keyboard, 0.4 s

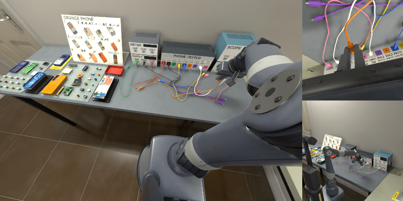R 374 397 402, 9 91 41, -97 0 22, 10. Base. Camera 1355, 0 84 54, 100 0 0

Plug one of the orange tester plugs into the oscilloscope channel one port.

> d64 f1 w63 q3 x10
